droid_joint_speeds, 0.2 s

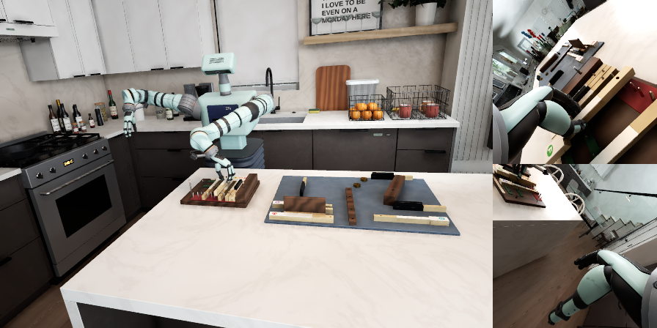R joints 135 119 -118 122 116 -70 33, 408 -392 1121, 0 0 -100, 97 25 0, 81, tips 13 -10 103, 20 89 104, 5 90 105. L joints 99 25 -99 46 124 -123 172, 621 183 972, 1 3 -100, -1 -100 -3, 8, tips 13 -29 104, 19 -50 105, 6 -50 105. Torso joints 262. Base. Camera 1743 643 1450, -90 -29 -33, -28 96 -8

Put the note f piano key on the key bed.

[0.00, 0.00, 0.00, 0.00, 0.00, 0.00, 0.00, 0.00, 0.000, 0.000, 0.000, 0.000, 0.000, 0.000, 0.000, 0.000, 0.000, 0.00, -0.03, 0.02, -0.08, 0.04, -0.01, -0.01, 1.00, 0.000, 0.000, 0.000, 0.000, 0.000, 0.000, 0.000, 0.000, 0.000, 0.000, 0.000, 0.000, 0.00]
